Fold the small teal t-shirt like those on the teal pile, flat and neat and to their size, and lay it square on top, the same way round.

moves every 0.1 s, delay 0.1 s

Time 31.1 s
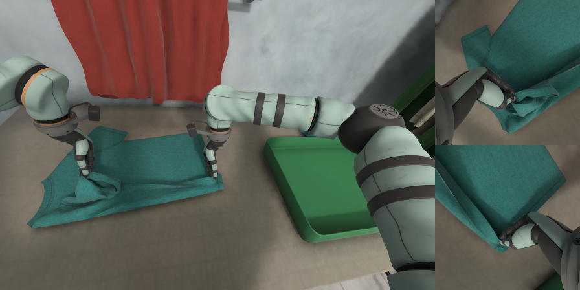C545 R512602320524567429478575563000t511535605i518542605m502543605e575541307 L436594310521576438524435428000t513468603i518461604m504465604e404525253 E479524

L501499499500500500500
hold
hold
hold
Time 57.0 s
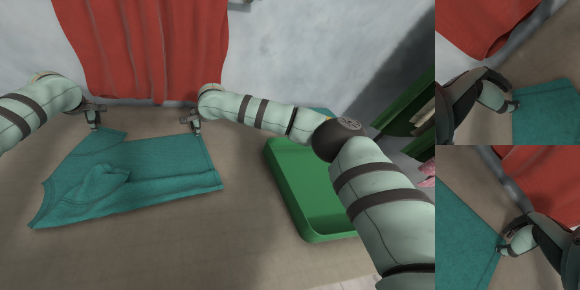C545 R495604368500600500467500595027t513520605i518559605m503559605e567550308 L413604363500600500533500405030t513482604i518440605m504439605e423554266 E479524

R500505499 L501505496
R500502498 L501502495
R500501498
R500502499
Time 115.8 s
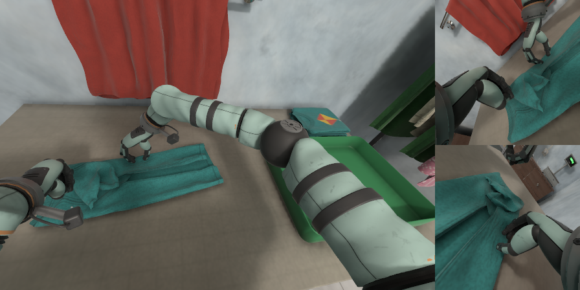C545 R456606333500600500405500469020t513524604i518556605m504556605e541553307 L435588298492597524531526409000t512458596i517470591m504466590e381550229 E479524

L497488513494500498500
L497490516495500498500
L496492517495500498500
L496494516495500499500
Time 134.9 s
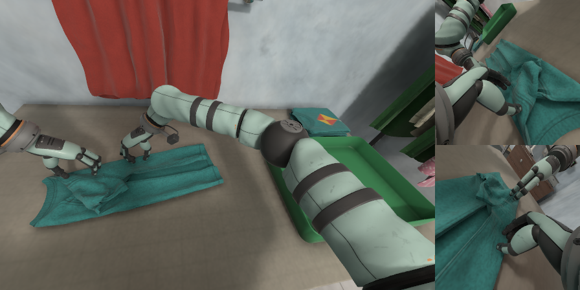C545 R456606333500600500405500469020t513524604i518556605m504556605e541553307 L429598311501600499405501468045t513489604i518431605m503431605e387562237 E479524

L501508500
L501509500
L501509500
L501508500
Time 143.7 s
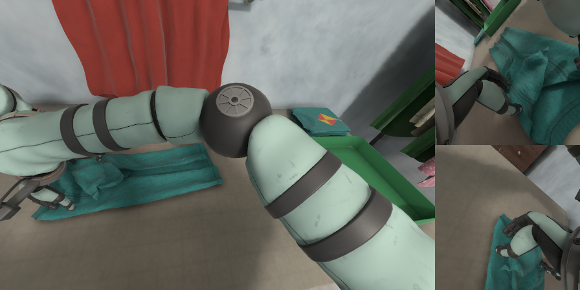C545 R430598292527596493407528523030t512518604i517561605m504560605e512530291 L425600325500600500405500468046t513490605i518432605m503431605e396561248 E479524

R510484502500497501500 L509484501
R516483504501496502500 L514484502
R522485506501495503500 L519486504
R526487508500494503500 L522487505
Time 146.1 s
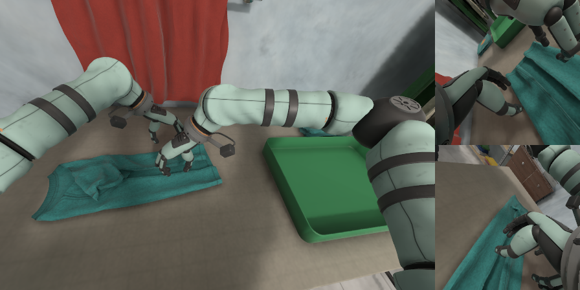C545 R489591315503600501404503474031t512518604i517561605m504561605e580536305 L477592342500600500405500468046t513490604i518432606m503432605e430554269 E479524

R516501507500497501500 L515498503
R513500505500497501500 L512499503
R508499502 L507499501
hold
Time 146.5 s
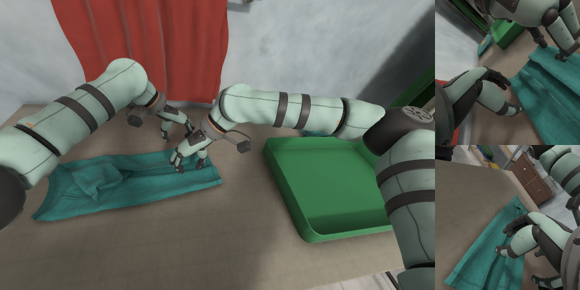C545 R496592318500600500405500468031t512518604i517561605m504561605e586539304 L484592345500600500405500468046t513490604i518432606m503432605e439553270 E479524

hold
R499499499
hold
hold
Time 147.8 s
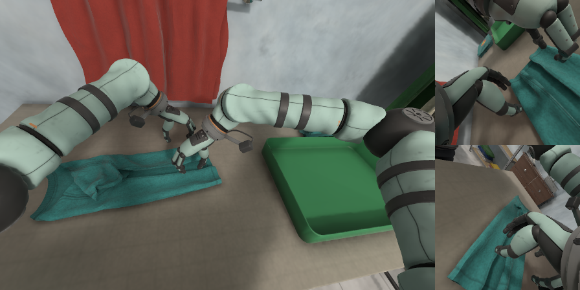C545 R497592318500600500405500468031t512518604i517561605m504561605e586539304 L485592345500600500405501468046t513490604i518432606m503432605e439553270 E479524

B497459499
B497462499
B498475499
hold
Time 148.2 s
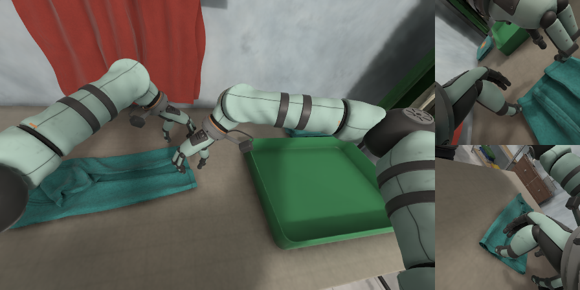C545 R496592318499600500405499468031t512518604i517561605m504561605e582539303 L483592344499600500405499468046t513490604i518432606m503432605e435553269 E479524

L492497495
hold
hold
hold
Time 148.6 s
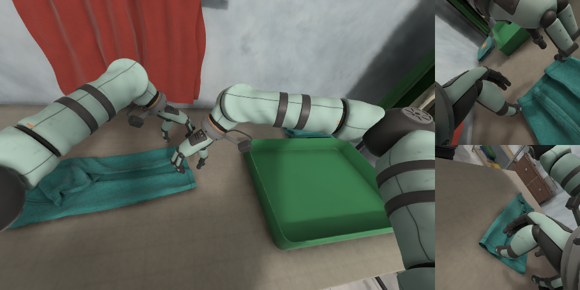C545 R496592318500600500405500468031t512518604i517561605m504561605e587539304 L484592345500600500405500468046t513490604i518432606m503432605e439553270 E479524

hold
hold
hold
R499501498 L499501497t500495501i500504500m500505500
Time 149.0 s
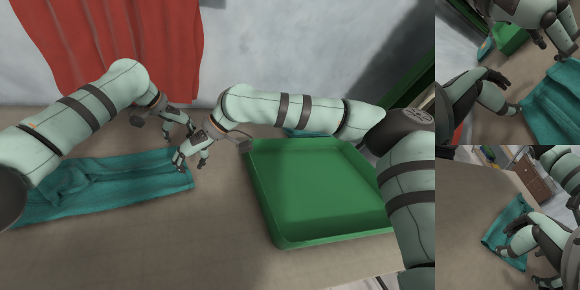C545 R496592318500600500405500468031t512518604i517561605m504561605e586539304 L484592345500600500405500468046t513490604i518432606m503432605e438553270 E479524

R500504499 L500504497i500505500
R500507499 L499507497t500495500m500505500
R499509498 L499509497t500496500i500505500m500504500
R498510498 L499510497t500496499i500504499
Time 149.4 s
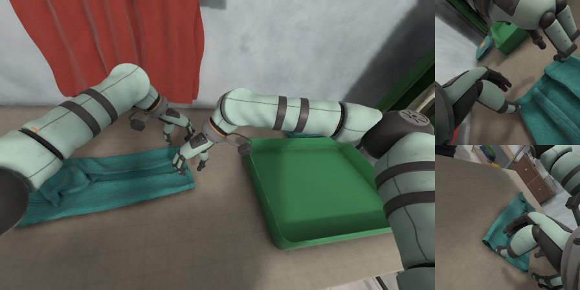C545 R496596318500600500405500468031t512518604i517561605m504561605e585541304 L484596344500600500405500468035t513485605i518437606m503437605e438555270 E479524

R498510498 L498510498t501487498i500510498m500505499
R499510499 L498510498t500499500i500502500m500501500
R500510499 L499510497i500498500
R499510498 L499510497t499505501
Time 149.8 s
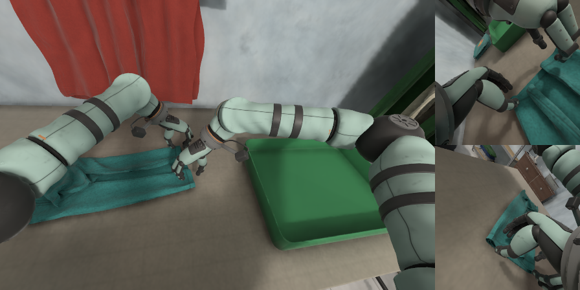C545 R496601318500600500405500468031t512518604i517561605m504561605e585544304 L484601345500600500405500468027t513480604i518442605m503440605e439558270 E479524

R498509498501499500500 L499509497
R499507499 L499507497
R500505499 L499505497
R500502499 L499502497500499500500
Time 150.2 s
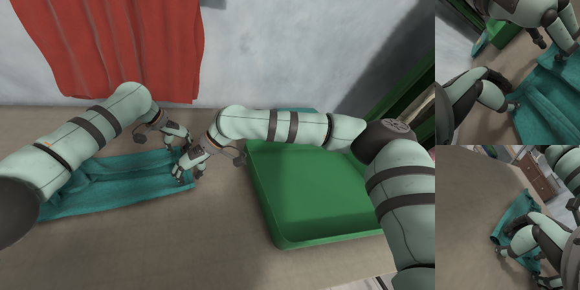C545 R495605318500600500406500467031t512518604i517561605m504561605e584546305 L483605344500600500405500468031t513482605i518439605m503439605e439560269 E479524

hold
hold
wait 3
R499500498 L499499497
R499501498 L499500497
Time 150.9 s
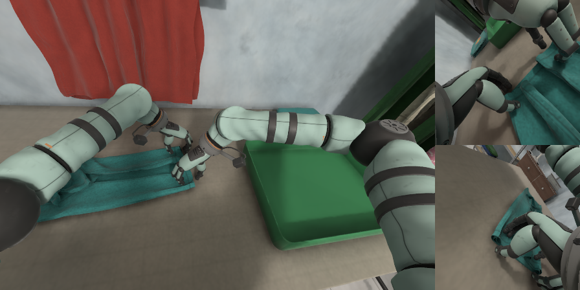C545 R495606318500600500406500467031t512518604i517561605m504561605e584546305 L483606344500600500406500467031t513482605i518439605m503439605e439560269 E479524

R500501499 L499501497
R500501499 L500501498
R499502499 L500501498
R499503499i501500500
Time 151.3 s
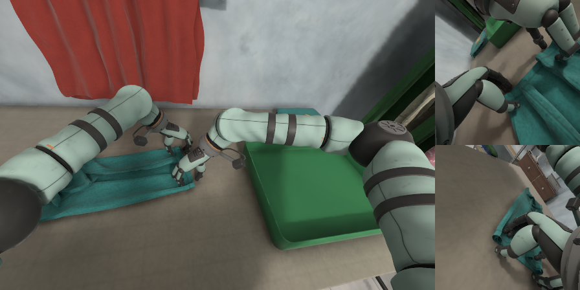C545 R495606318500600501406500467030t512518604i517561605m504560605e584547305 L483606345500600500406500467031t512482605i518439605m503439605e439561270 E479524

R500502499m500501501 L499500498
L499500498
Rm499502501 Lt501500500
R500502499500500499500 L499501498
hold
Ri500501500m500503501
hold
Lt501501500
Ri501501501
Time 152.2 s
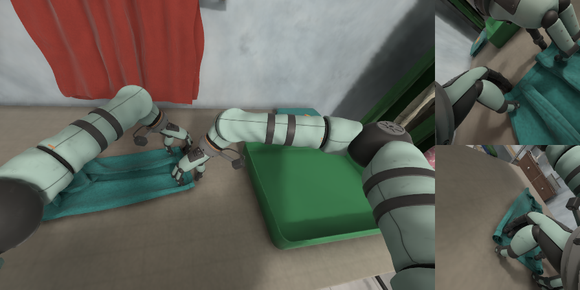C545 R495607318499600500406499467030t512518604i518561606m504560605e584547305 L483607345499600500406500467031t512483604i518439605m503439605e440561270 E479524

hold
Rm500503502
Ri500502501m499503502
Rm499503501 Lt502500500
R500502499m499504501
hold
Ri501502500
Rm500503501
Lt502500501
hold
Rm500503501
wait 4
Ri500501500 Lt502501500
hold
hold
hold
R500502499499500501500 L499501497500500500500
R500502499498500503500 L500502498499500503500
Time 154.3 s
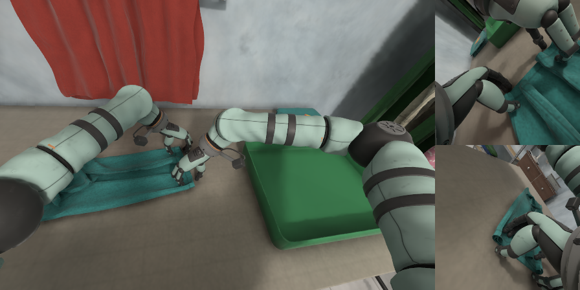C545 R495607318499600500406499467031t512518604i518561605m503561605e584548305 L483606345499600500406499467031t513482604i518439605m503439605e439561270 E479524

R500502499498500504500 L500502498
L500501497499500501500
L499501497
hold
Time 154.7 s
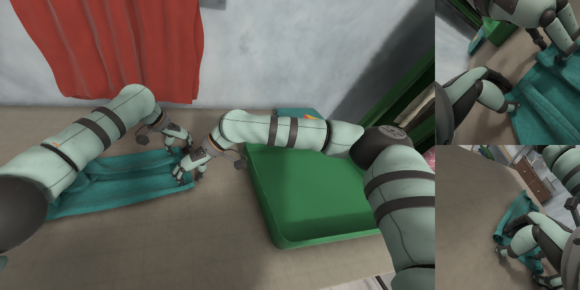C545 R495607318494600498406494467031t512518604i518561605m503561605e586549304 L483607345496600499406496467031t513483604i518439605m503439605e442559270 E479524

hold
Rt501500500
hold
Rt500505500i500496500m500496500 L498501497t501495500i500504500m500505500
R498501498t500505500i500495500m500495500 L497501497t500495500
R497501497i500495500m500495500 L496501497i500504500m500505500
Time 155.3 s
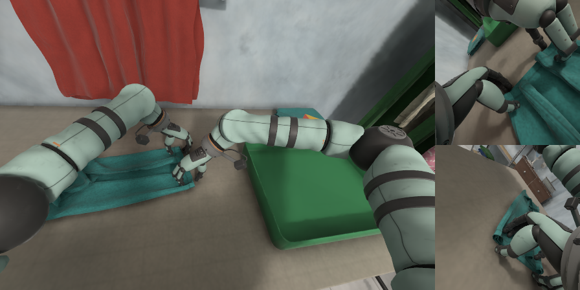C545 R495607318494600498406494467026t513521604i518559605m503559605e585549305 L483607345496600499406496467026t513480604i518441605m503443605e441560270 E479524

R497502498t500504500i500495500m500495500 L496501496t500496500i500504500m500505500
R497502498t500504500i500495500m500495500 L497502496t500496500i500504500m500505500
R497501498t500504500i500495500m500496500 L497502497t500497500i500504500m500506500
R497502498t500504500i500495500m500496500 L496502497t501497500i500504500m500506499
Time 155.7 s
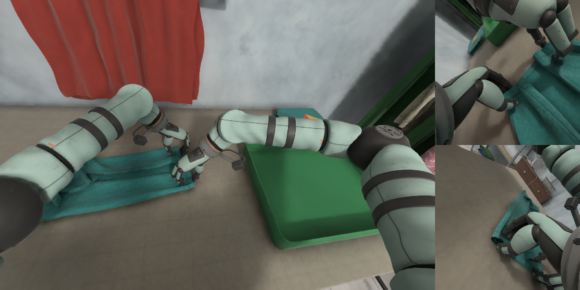C545 R494607318494600498406494467016t513525605i518553605m503553605e585549305 L482607344496600499406496467017t512476604i518445605m503448606e440560270 E479524

R497502498t500504500i500495500m500496500 L496502497t501497500i500504500m500506499
R497502498t500505500i500495500m500496500 L496502497t500497500i500504500m500506499
R497502498t500505500i500495500m500496501 L496502496i500505500m500505500
R498502498t500506500i500495500m500496501 Lt500498501i500505500m500505500
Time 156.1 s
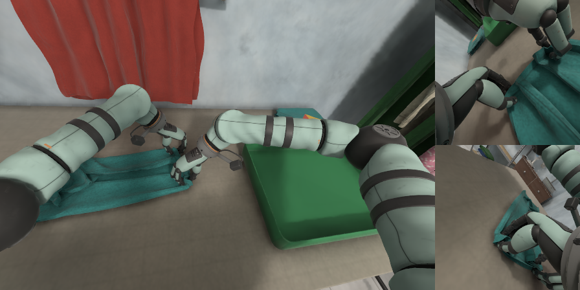C545 R492607317494600498406494467008t513528605i518548605m503548605e583549305 L480607344496600499406496467007t512471604i518449605m503454605e438561270 E479524

Rt500506500i500495500m500496501 L498502498t501498501i500505500m500505500
Rt500507500i500494500m500495500 L498502498t501498501i500506500m500506500
R500503499t500508500i500493499m500494500 Lt501496500i500507499m501506499
R500503499500500499500i500493498m500499499 L499501498t501495500i500508499m501506499
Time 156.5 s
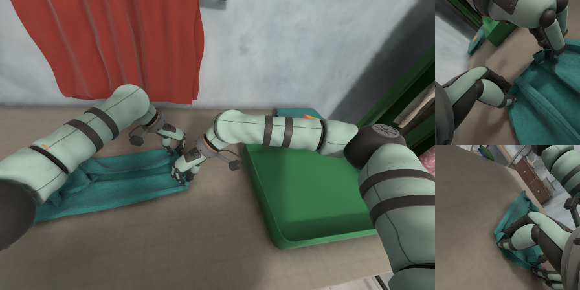C545 R492607317494600498406494467002t512530606i518544606m503546606e583549306 L480607344496600499406496467002t512470605i518454606m503457607e437561270 E479524

Rt501512496i499493497m500495498 Lt501496500i500507498m501502498
Rt502521494i499488496m501492497 Lt501499499i500507498
R500502499t502526491i498485494m501490497 L498501498t501493498i499505498m500506497
Rm501490496 Lt502487496i499508497m500509497
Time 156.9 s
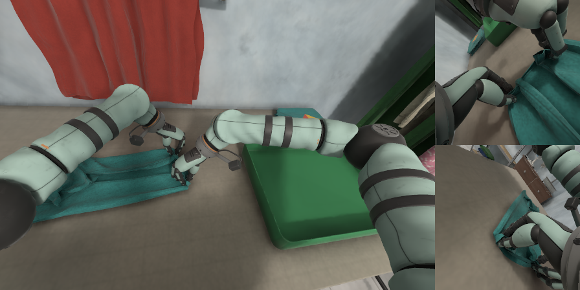C545 R492606317495600499406494467000t512531606i519543606m504545606e583549306 L480606344496600499406496467001t512470605i519457606m503456606e437561270 E479524

Rt502525491 Lt503481494i498511496m501510496
Rt502526491m500490496 Lt503480493i498512495m502510495
Ri498485494
Li499512495
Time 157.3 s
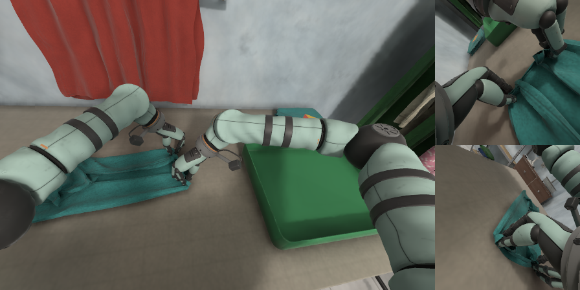C545 R492606317495600499406494467000t512531606i518542606m504544606e583549305 L480606344496600499406496467000t512470605i516457606m506457607e437561270 E479524

Lm498510495
hold
hold
hold
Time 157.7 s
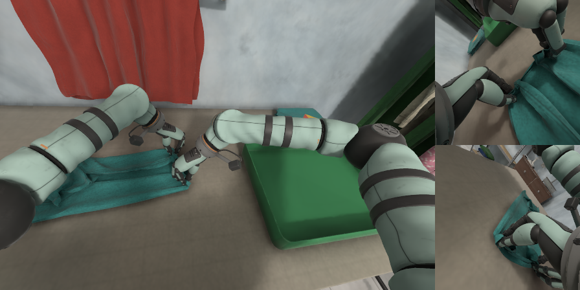C545 R492606317495600499406494467000t512531606i518542606m504544606e583549306 L480606344496600499406496467000t512469605i517457606m502457607e437561270 E479524

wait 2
R499499499500500499500 L498497498
R498495498500500498500 L497493498
R497491497500500497500 L496490498501500499500
R496488496501500497500 L497487496
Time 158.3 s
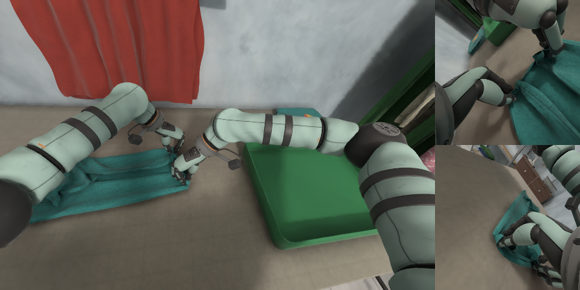C545 R492605317496600499406496467000t512531606i518542606m504543607e582547305 L480605343497600499406496467000t512469605i517457606m502458607e435560269 E479524

R495487496501500497500 L496486495501500499500
R495486497501500497500 L495485496
R495486497501500497500 L495486497500500498500
R494485497501500496500 L494485497500500498500
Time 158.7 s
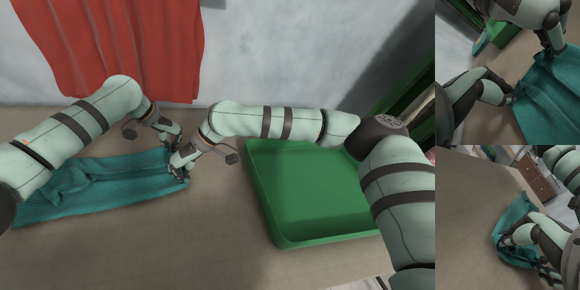C545 R490600316501600500405501467000t512531606i518542606m504543607e580543306 L478599343498600500406498467000t512469605i517457606m502458607e432558268 E479524

R493484497501500496500 L494484496501500498500
R492484496502500496500 L493484495501500498500
R491484495502500495500 L492484495500500498500
R491483495502500495500 L492484495501500498500
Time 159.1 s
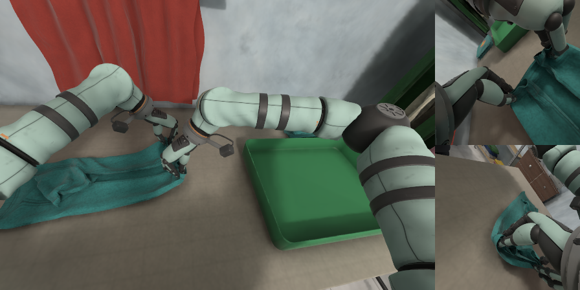C545 R488594315506600502406507467000t512531606i518542606m504543607e576539307 L476594342501600501406501467000t512469605i517457606m502458607e428557268 E479524

R491484496502500495500 L491484495501500497500
R490485496501500495500 L490485495501500497500
R489485495501500496500 L490485495501500498500
R489485494502500496500 L490485495500500498500
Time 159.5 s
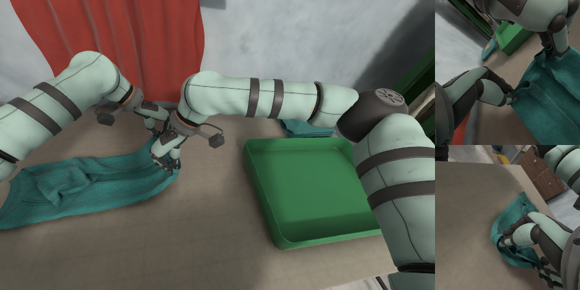C545 R484587314514599504407515468000t512531606i518542606m504543607e570533307 L472587341504600502406505467000t512469605i517457606m502458607e424556266 E479524

R488486495502500495500 L489486494500500498500
R488487495502500495500e479489499 L488487494501500497500
R487487494502500496500e480488498 L488487495
R487488494502500496500 L488487495501500498500
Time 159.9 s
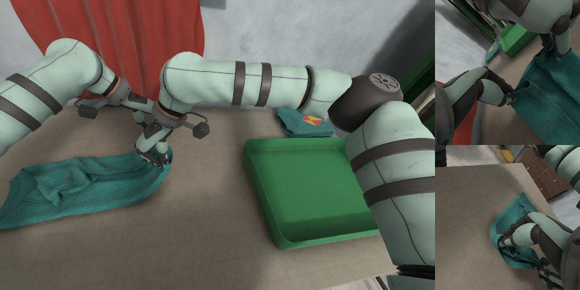C545 R478581312522597507408523468000t512531606i518542606m504543607e560526307 L467581339508600503406509467000t512469605i517457606m502458607e418554264 E479524

R488489495501500496500 L489489494501501498500
R488489495501500497500 L489490494500500498500
R489490494501500497500 L490490495500500498500
R489491494502500497500 L489491495
